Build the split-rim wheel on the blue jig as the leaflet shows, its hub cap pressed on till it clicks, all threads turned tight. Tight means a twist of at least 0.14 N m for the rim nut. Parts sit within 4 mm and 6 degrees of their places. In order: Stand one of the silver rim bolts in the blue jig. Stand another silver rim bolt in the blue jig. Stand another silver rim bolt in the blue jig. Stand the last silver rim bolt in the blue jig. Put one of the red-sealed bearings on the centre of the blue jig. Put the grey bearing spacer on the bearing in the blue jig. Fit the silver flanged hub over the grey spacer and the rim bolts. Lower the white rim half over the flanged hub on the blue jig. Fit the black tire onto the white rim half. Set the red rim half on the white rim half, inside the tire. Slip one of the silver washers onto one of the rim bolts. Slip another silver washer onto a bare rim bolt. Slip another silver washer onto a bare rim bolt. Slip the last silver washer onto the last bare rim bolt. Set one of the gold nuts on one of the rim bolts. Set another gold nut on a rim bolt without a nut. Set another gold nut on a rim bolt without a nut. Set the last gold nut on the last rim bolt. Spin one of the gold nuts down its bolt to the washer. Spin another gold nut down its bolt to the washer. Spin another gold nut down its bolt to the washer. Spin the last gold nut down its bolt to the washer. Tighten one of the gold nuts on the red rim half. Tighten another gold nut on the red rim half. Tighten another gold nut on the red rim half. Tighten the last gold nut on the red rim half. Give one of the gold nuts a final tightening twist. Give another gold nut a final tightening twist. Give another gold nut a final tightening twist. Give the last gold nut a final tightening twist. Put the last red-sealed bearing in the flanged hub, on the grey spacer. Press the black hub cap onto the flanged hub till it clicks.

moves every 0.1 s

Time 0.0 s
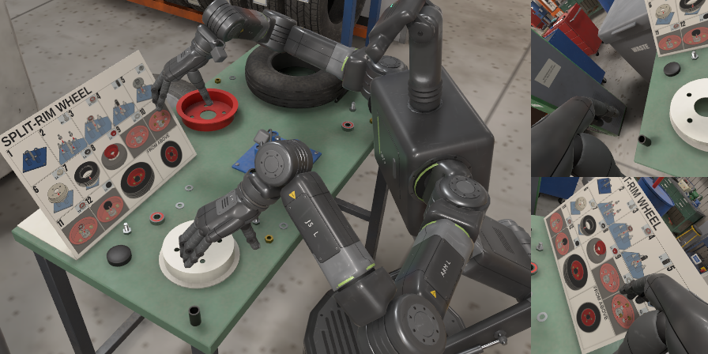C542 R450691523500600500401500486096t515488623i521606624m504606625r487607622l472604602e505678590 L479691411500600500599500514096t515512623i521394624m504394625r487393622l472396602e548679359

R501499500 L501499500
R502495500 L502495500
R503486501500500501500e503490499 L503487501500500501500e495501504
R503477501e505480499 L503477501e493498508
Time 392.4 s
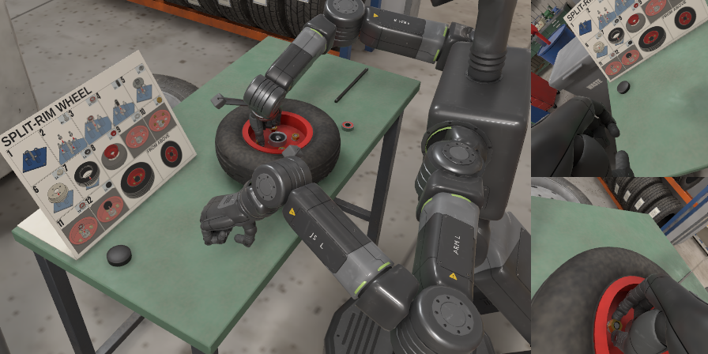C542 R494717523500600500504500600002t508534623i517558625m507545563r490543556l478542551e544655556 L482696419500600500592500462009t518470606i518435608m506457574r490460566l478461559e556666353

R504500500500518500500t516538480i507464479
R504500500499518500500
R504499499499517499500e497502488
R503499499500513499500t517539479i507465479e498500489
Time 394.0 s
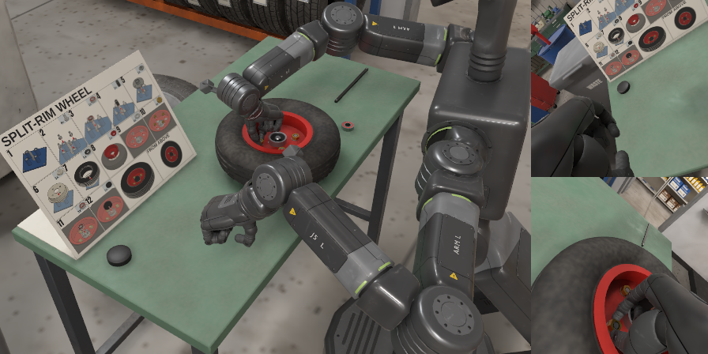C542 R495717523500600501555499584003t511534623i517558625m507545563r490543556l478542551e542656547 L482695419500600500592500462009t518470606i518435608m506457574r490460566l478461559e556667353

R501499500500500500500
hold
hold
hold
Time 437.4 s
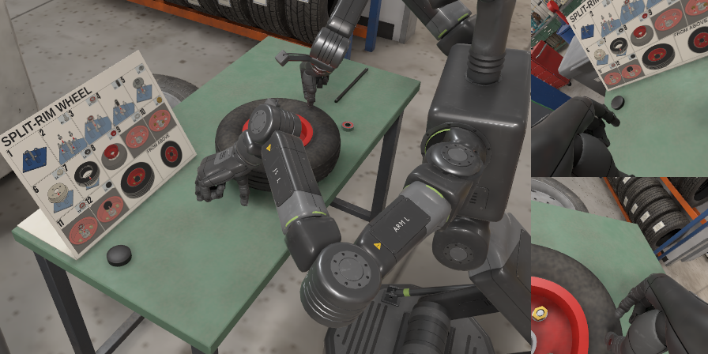C542 R526702547500600500482500598010t515529624i515564625m507543574r490541566l479539560e569624581 L477696449500600501599501488047t515496626i515411627m506457573r490460565l479461559e525664370

R509497527500488500500 L504502537500492500500t500500499i500501499
R507497530500488500500 L508503539499492500500t500502499
R505496533500488500500 L512503538499492500500t500497499i500503499
R503496534500488501500 L515503536500492500500t500497500i500504500e475493537
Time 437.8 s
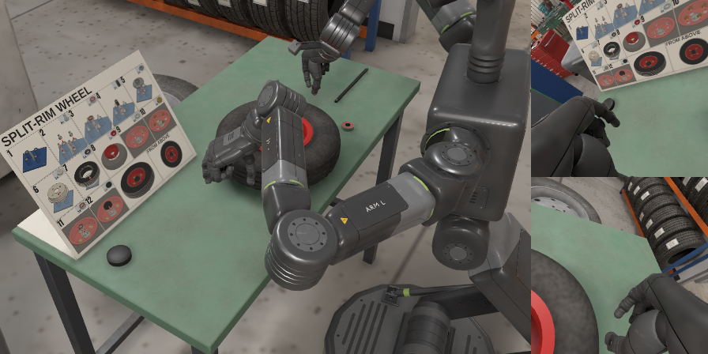C542 R528701560500600500465501594010t515529624i515564625m507543574r490541566l479539560e582626593 L480698465500600500600500499048t516497624i515411625m506457574r490460566l478461560e512663385

R501496534500488501500 L517503533500492500500t500496500i500506500
R501496535501487500500 L519502532500492500500t499495500
R503497535501488500500 L520503530500493500500i500505500e483492538
R505497535500488501500 L522503527500493500500t500496500e487484536
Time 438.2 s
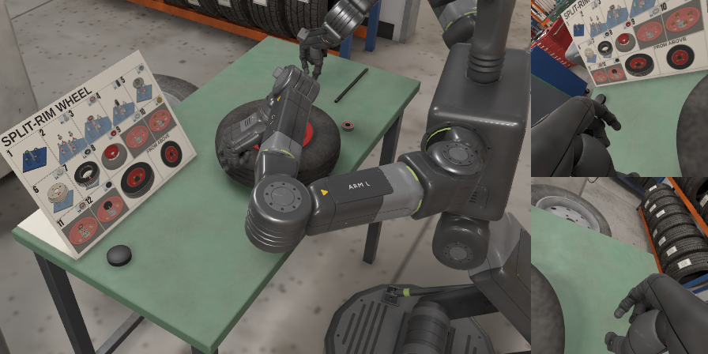C542 R528700574500600500449500586010t515529624i515564625m507543574r490541566l479539560e596631603 L488699478500600500599500511040t515492624i516418625m506457574r490460566l478461560e503660401

R509496535500488501500e543515520 L523502525500492500500t500496500i499505500e491475536
R512496534500489500500 L523502525500492500500e494472539
R514496533500489500500 L522502526500492500500t500496500i500505500e496471541
R517497532500490500500e544528515 L520504525500492500500e498477540
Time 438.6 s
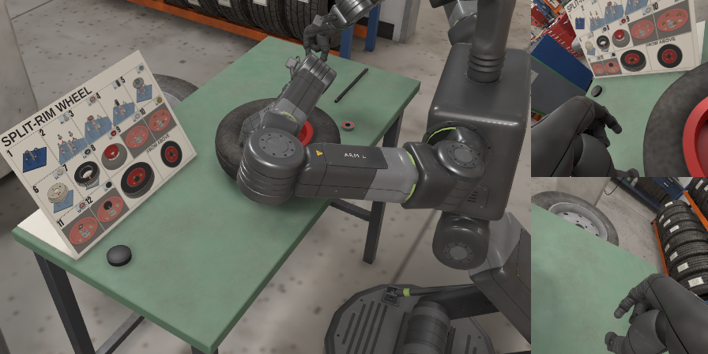C542 R533699589500600499435501576010t515529624i515564625m507543574r490541566l479539560e614638611 L497701489499600500598501522033t515488624i515423625m506457574r490460566l478461560e501649417

R520496529501490501500 L516503524501492500500t500494500i500505500e501479538
R523497525501489501500 L514503522500492499500t500496500e502482535
R523496522501488500500e542534505 L513502522500492499500t500494500i500505500e505482536
R524496519500488500500 L513502523500492500500e507481537
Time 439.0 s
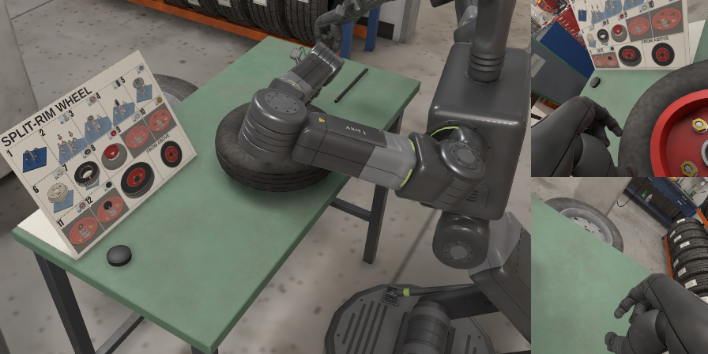C542 R542698600500600500424500565010t515529624i515564625m507543574r490541566l479539560e632651615 L502702499500600500594500534024t515482625i515428625m506457574r490460566l478461560e501641433

R526498518500489500500 L513503523500492500500t500496500i500505500e509483537
R528495517500488500500 L512502524501492500500t500496500e511484536
R529496516501488500500 L511504523501493500500t500495500i500505500e511488534
R529496515501488500500 L510508520500493500500t500495500e509496532
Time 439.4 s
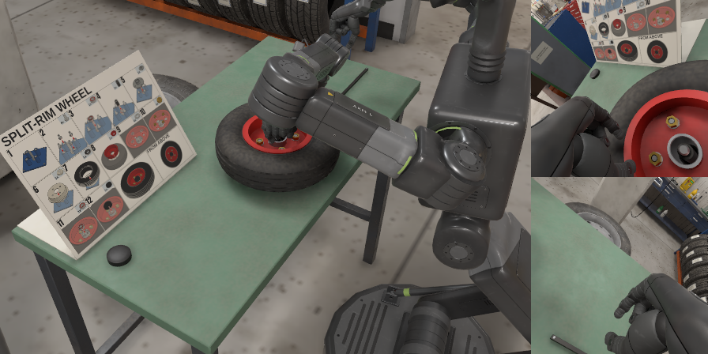C542 R552697606500600500415500553010t515529624i515564625m507543574r490541566l479539560e648665613 L507704509500600500590500543018t515477625i515432625m506457574r490460566l478461560e506635448

R529496514500488500500 L508512516500494500500t500495500
R525497512500490500500 L505522510500496500500t500496499i500504499
R519497510500492500500 L502528505t501490497i501511497m500500498r500500498l501500498
R510498505 L501520501t500498500i500502500m499500500r500500499l501500500
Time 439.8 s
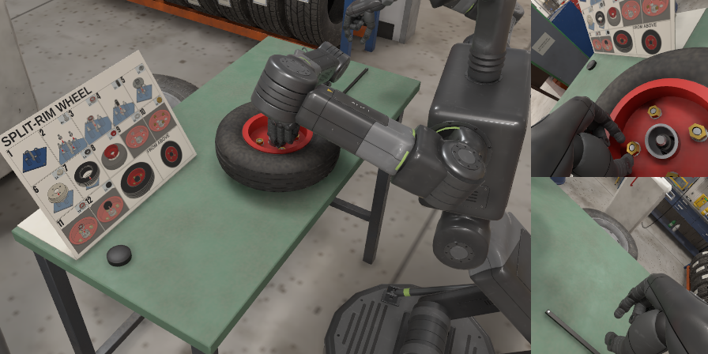C542 R563696612499600500408499540010t515529624i515564625m507543574r490541566l479539560e658677608 L509712514499600500587501549007t515470623i516439624m506457574r490460566l479461559e506639457

R503498501500498499500 Lt500495499i500503499m500500499r500500499l500500499
L500500499t499503501i499493501m500500501r500500501l500500501
Li499495501
hold
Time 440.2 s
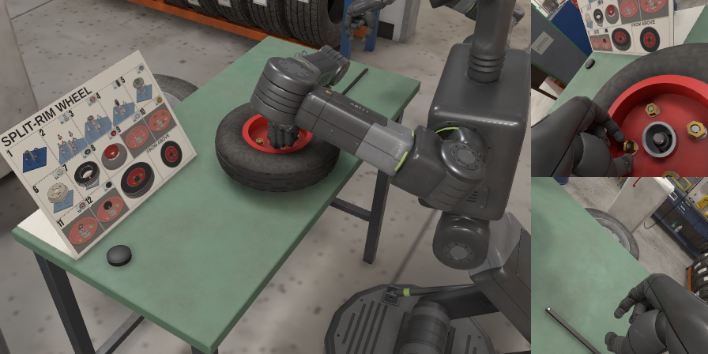C542 R564696612500600500408500538010t515529624i515564625m507543574r490541566l479539560e659677608 L509715514499600500587500548009t515471624i515436625m506457574r490460566l479461560e506640457

Lt500502501
hold
R499498497 L499499498
hold
hold
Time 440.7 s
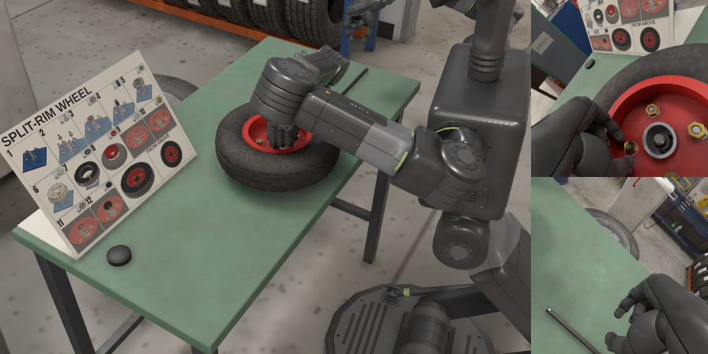C542 R564696612500600500408500538010t515529624i515564625m507543574r490541566l479539560e658677608 L509715514500600500587500548011t515472625i515435625m506457574r490460566l479461560e506640457

hold
L500499500500496500500
L499499500500493499500
L499503500500494499500
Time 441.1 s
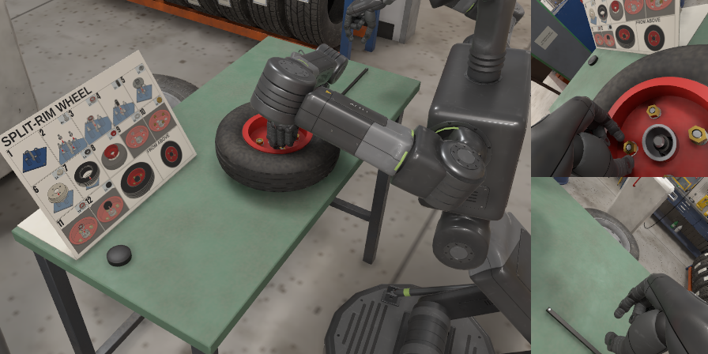C542 R564696612500600500408500538010t515529624i515564625m507543574r490541566l479539560e658677608 L509715514500600500584500554011t515472625i515435625m506457574r490460566l479461560e506641458

L499506499
L499507499
L499505499
L500503499
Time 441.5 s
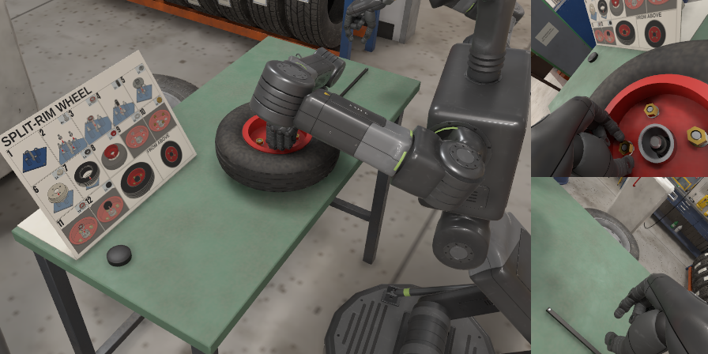C542 R564696612500600500408500538010t515529624i515564625m507543574r490541566l479539560e658677608 L508717514500600500584500555011t515472625i515435625m506457574r490460566l479461560e506643459

hold
hold
Lt500494500i500505500
hold
Lt500494500i500505500
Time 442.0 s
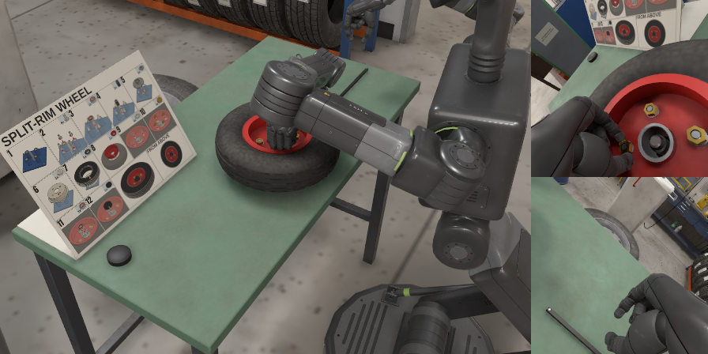C542 R564696612500600500408500538010t515529624i515564625m507543574r490541566l479539560e658677608 L509717514500600500584500555005t515468625i515438626m506457574r490460566l479461560e506643459

Lt500498499i500502499
Lt502484494i503516494m500500499r500500499l500500499
Lt504469486i506530486m500500497r500500497l500500497
Lt505460479i508538479
Lm500500497r500500497l501500497
Lm500500497r500500497
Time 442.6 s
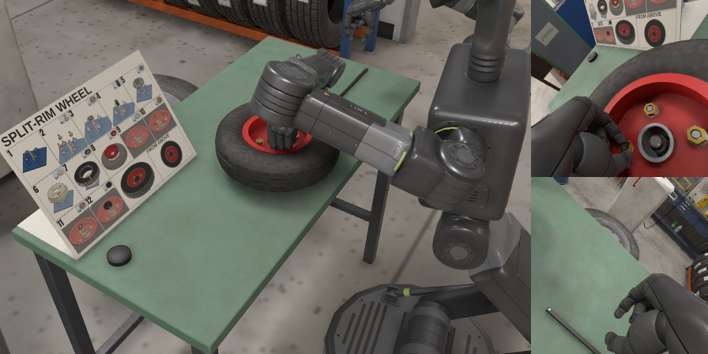C542 R564696612500600500408500538010t515529624i515564625m507543574r490541566l479539560e658677608 L509718514500600500584500555002t515466624i516441625m506456571r490460563l479461557e506643459

Lm500500497r500500497l501499498
Lm500500497r500500497l500499498
hold
Li508537478m500500497r500499497l500500498
hold
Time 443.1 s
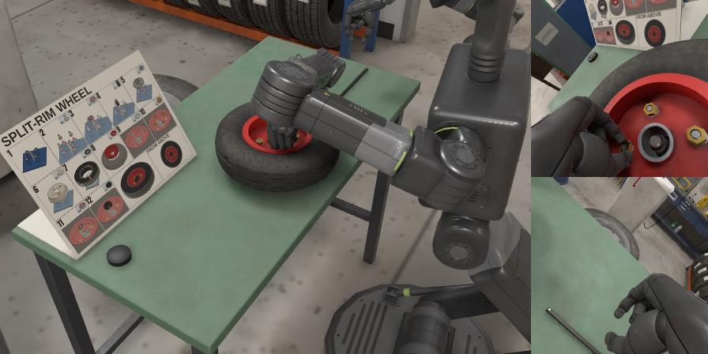C542 R564696612500600500408500538010t515529624i515564625m507543574r490541566l479539560e658677608 L509718514500600500584500555002t515465624i516440625m507456567r490460559l479460553e506643459

L500499499500507500500m500500497l500499498
L500499499500514500500r499499499
L500499498501517500500e499493490
L500499498501518500500m500499498r500499499l500499499
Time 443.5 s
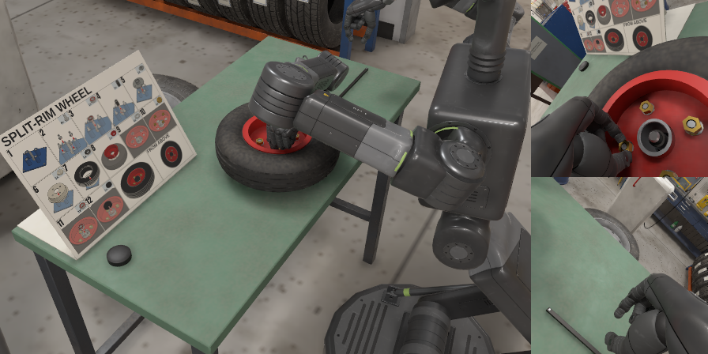C542 R563696612500600500408500538010t515529624i515564625m507543574r490541566l479539560e658677608 L509718514500600500591500541002t515465624i516440625m507456564r490459557l478459552e505642456

L500499499500519500500
L500499499500518500500
L499499499500518500500r500499499
L499499499500518500500
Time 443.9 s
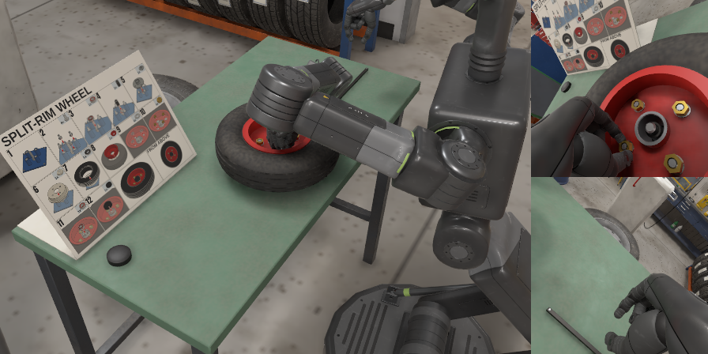C542 R564696612500600500408500538010t515529624i515564625m507543574r490541566l479539560e659677608 L508718514500600500599500515002t516465624i516440625m507455562r490458556l478458551e504640451

L500499499500518500500
R500499499 L499499499500518500500
L499499500500518499500
L499499500500517500500e498498485
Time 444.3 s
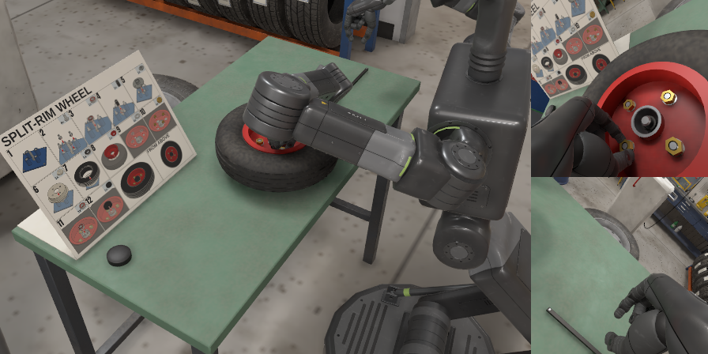C542 R564696612500600500408500538010t515529624i515564625m507543574r490541566l479539560e659677608 L508717514500600499599500489002t519465624i516440625m507455562r490457556l478458551e503640444

L500499500501513500500
L500499500501509500500
L500499500500507500500t499462480
L500499501500506500500
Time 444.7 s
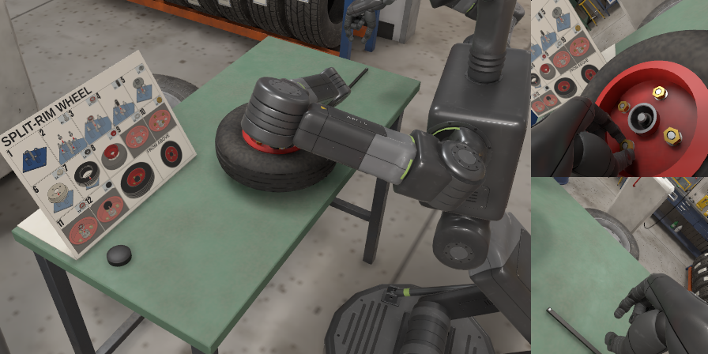C542 R564696612500600500408500538010t515529624i515564625m507543574r490541566l479539560e659677608 L508718514500600499597500474002t519465624i516440625m507455562r490457556l478458551e502640440

L500499501500506499500
L500499500501506499500
L500499500501506500500
L500499500500506500500
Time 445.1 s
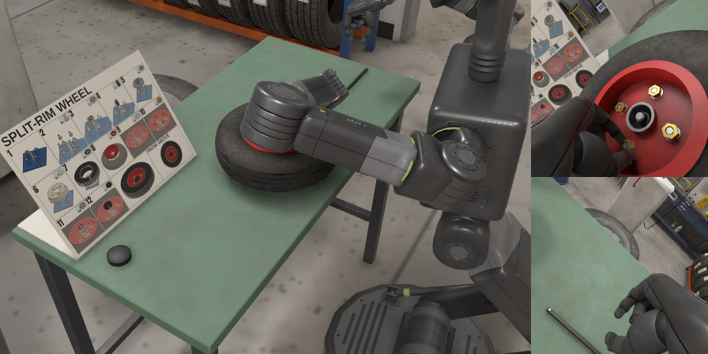C542 R564696612500600500408500538010t515529624i515564625m507543574r490541566l479539560e659677608 L508717514500600499594500466002t519465624i516440625m507455562r490457556l478458551e502640438

L500499501500506500500
L500499501501506500500e500499495
L500499500501507499500t497462480
L500499501500507499500
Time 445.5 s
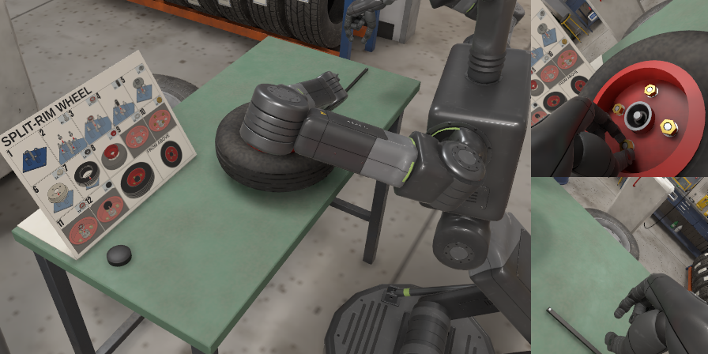C542 R564696612500600500408500538010t515529624i515564625m507543574r490541566l479539560e658677608 L508717514500600499591500458002t519465624i516440625m507455562r490457556l478458551e502640435

L500499501500506500500
L500499500500506500500
L500499500500506500500
L500499501501506499500
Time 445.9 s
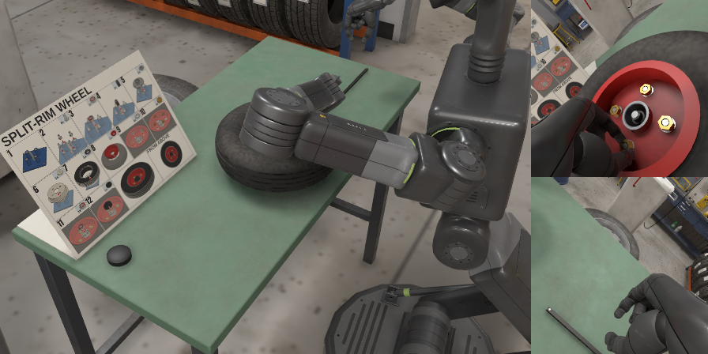C542 R564696612500600500408500538010t515529624i515564625m507543574r490541566l479539560e659677608 L508717514500600499587500451002t519465624i516440625m507455562r490457556l478458551e502640433

L500499501501506499500t496462480i508538477
L500499501500507500500
L500499501500512500500e501498492
L500499501500515500500
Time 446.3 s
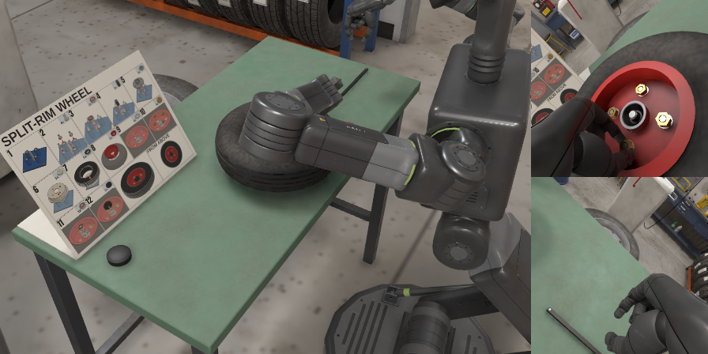C542 R564696612500600500408500538010t515529624i515564625m507543574r490541566l479539560e659677608 L508717514500600499581499441002t519465624i516440625m507455562r490457556l478458551e502640430

L500499501501511499500
hold
L500499499500498500500
Lt495462480
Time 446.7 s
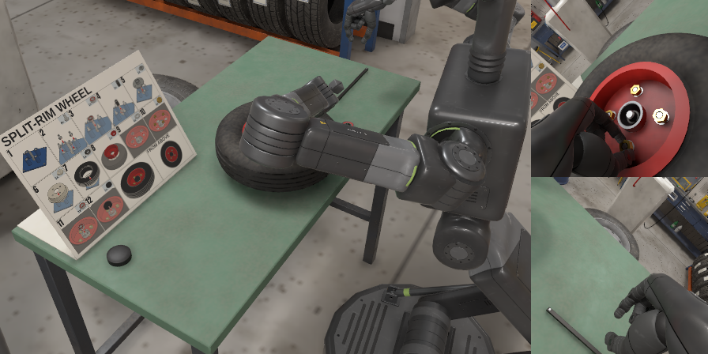C542 R564696612500600500408500538010t515529624i515564625m507543574r490541566l479539560e659677608 L508717514500600499576499435002t519465624i516440625m507455562r490457556l478458551e502640428

hold
hold
hold
L499500499501493500500
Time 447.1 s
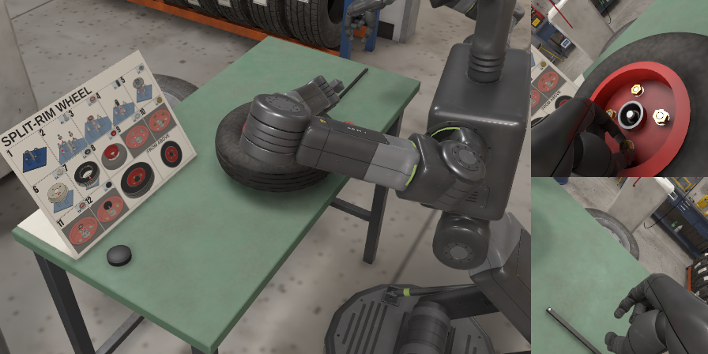C542 R564696612500600500408500538010t515529624i515564625m507543574r490541566l479539560e659677608 L508717514500600498577499436002t518465624i516440625m507455562r490457556l478458551e502640429

L499500499502486500500t496471486i506531484
L499500499502489500500t498489497i502511497
Lt502500500i500499500
Lt502501500i500498500
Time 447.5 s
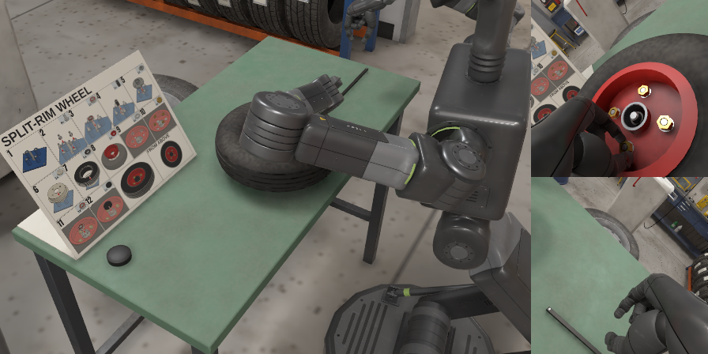C542 R564696612500600500408500538010t515529624i515564625m507543574r490541566l479539560e659677608 L508717514500600500585500447005t517468625i516440625m507455562r490457556l478458551e502641431

Li500498500
L500500499t500501499i499498500
Lt500502499i499497500
Lt500502499i500499500
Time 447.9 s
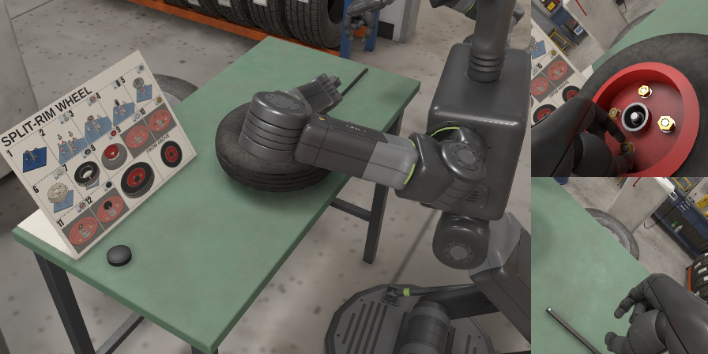C542 R564696612500600500408500538010t515529624i515564625m507543574r490541566l479539560e658677608 L508717514500600500585500447008t518469624i515437625m507455562r490457556l478458551e502641431

Lt500502499
hold
Lt500502499
hold
hold
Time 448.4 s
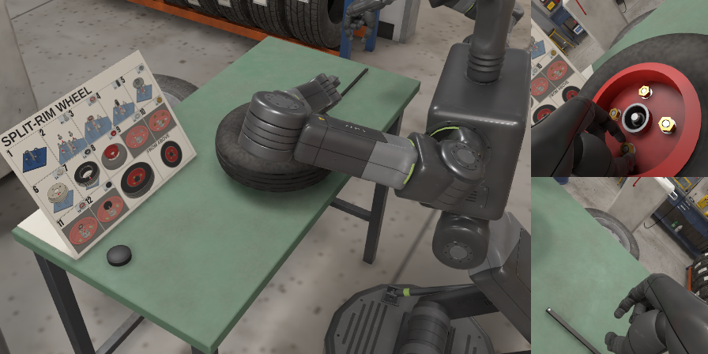C542 R563696612500600500408500538010t515529624i515564625m507543574r490541566l479539560e658677608 L507717514500600500585500447009t518471624i516438625m507455562r490457556l478458551e502641431

L503495498501499501500i499499500
L503491498501497501500
L503491498501491501500
L502495498500486500500t499502501e503493515
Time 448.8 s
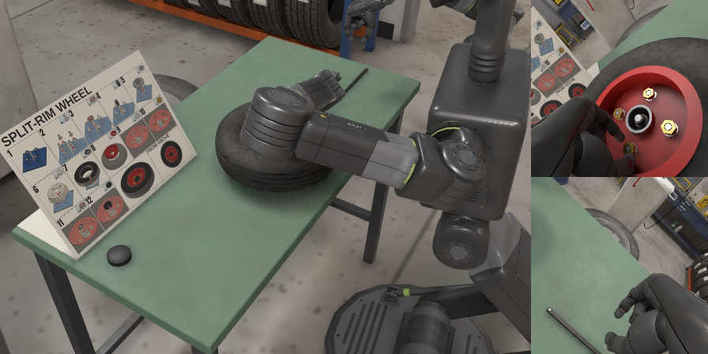C542 R564696612500600500408500538010t515529624i515564625m507543574r490541566l479539560e658677608 L508715514500600500589500455010t519471623i515437625m507455562r490457556l478458551e502640432

L500498499500483500500e503494519
L499499500500482500500
L500499500500481500500t498500500m500501505r500502504l500502504
L500499499500481500500i500499500m500501504r500501504l500501503
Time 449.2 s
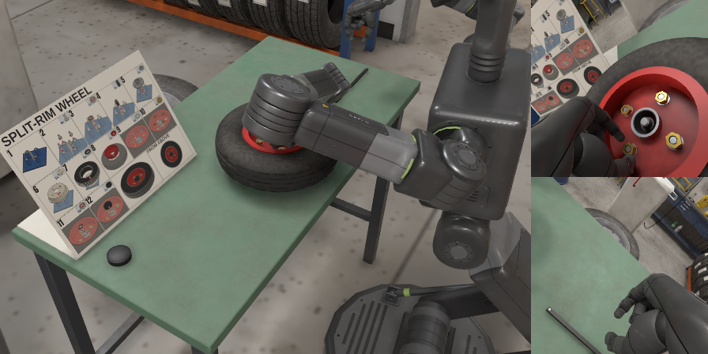C542 R564696612500600500408500538010t515529624i515564625m507543574r490541566l479539560e659677608 L508715514500600500598500480011t517472624i515436625m507456565r490458558l478459553e503638440

L500498498500481500500t498499500m500501507r500502507l500502506
L500499499500481500500l500501503
L500499499500481500500r500500504l500500503e505498520
L500499499500482500500m499500502r500500502l501500502
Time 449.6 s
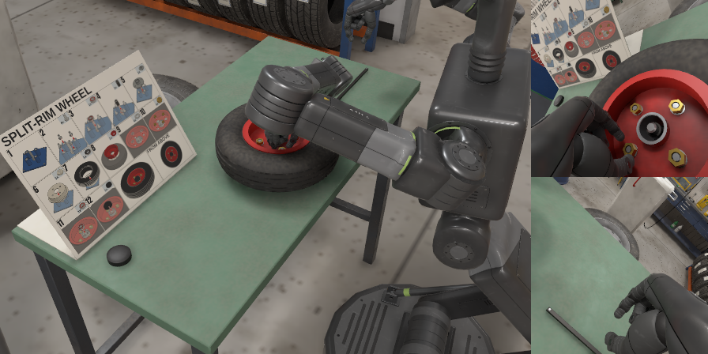C542 R564696612500600500408500538010t515529624i515564625m507543574r490541566l479539560e659677608 L508715514500600500600500508010t516471624i515435625m507457570r490459564l478460557e504638447

L501498499500482500500m499500502r500500502
L501498499500481500500t499500500m500500502
L500499499500481500500m500500502r500500501l500500501
L500499499500481500500m500500502
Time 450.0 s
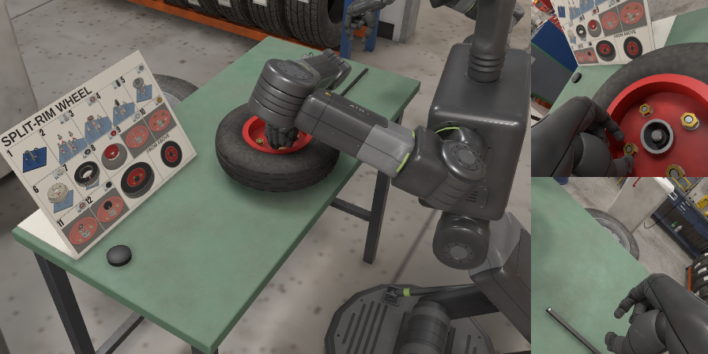C542 R564696612500600500408500538010t515529624i515564625m507543574r490541566l479539560e658677608 L508714514500600501594500535010t515471624i515435625m506457573r490460565l479460559e505639453

L500499499500482500500
L500499499500482500500m500499501
L500499499500485500500m500499501l500501501
L500499499500489500500
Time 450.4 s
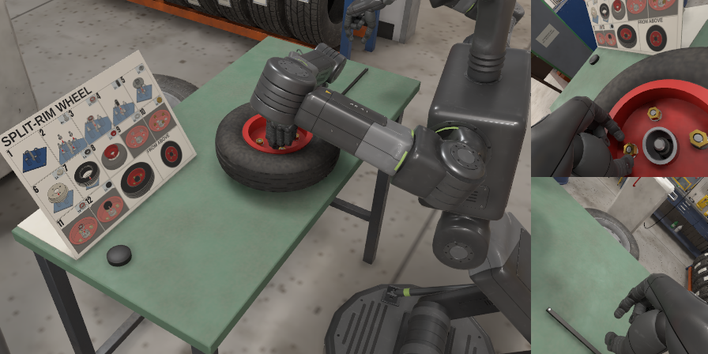C542 R564696612500600500408500538010t515529624i515564625m507543574r490541566l479539560e658677608 L508714514500600500584500554010t515471624i515435625m506457574r490460566l479461559e506641458

L500499499500494500500
hold
hold
L500503499i500499500
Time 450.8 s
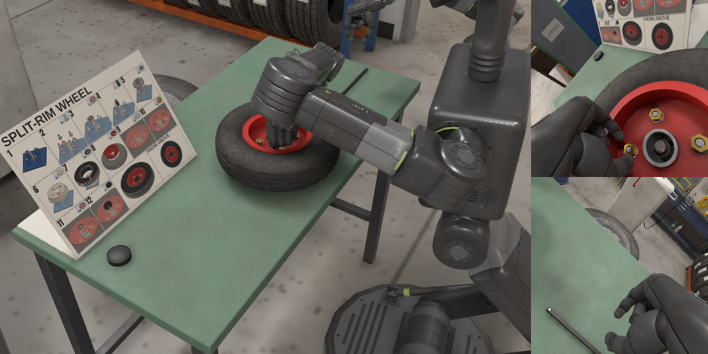C542 R564696612500600500408500538010t515529624i515564625m507543574r490541566l479539560e658677608 L508714514500600500581500559010t515471624i515435625m506456574r490460566l478461560e506641458

L500507499500502500500
L500509499e501503505
L500507499e501500503
hold
